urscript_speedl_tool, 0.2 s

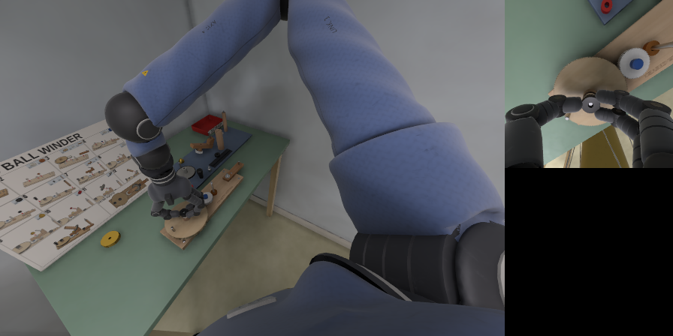R -232 510 295, 0 100 -2, 95 1 30, 19, tips 0 -21 158, 15 19 160, -15 20 160. Base. Camera 577, 0 70 71, 100 0 0

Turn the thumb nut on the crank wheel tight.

speedl(in_tool([0.004, 0.004, -0.004, -0.03, -0.01, 1.78]), a=5)
rq_move(249)
set_thumb([0.000, 0.000, 0.000])
set_index([0.000, 0.000, 0.000])
set_middle([0.000, 0.000, 0.000])
set_base([0.000, 0.000, 0.00])
